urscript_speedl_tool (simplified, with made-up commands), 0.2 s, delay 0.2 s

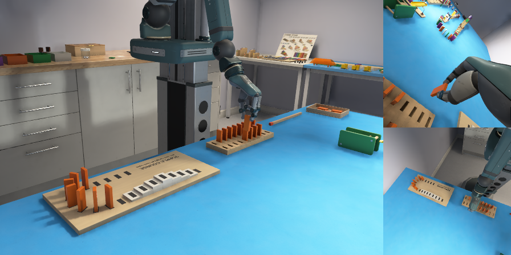R 194 303 1050, -3 100 -5, 69 -1 -72, 8, tips 15 30 125, 15 63 126, 7 44 69. Base. Camera 433, 1 31 95, 100 -2 0

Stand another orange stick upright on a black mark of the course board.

speedl(in_tool([0.000, 0.000, 0.000, 0.00, 0.00, 0.00]), a=5)
rq_move(255)
set_thumb([0.000, 0.000, 0.000])
set_index([0.000, 0.000, 0.000])
set_middle([0.000, 0.000, 0.000])
set_base([0.081, 0.000, 0.00])
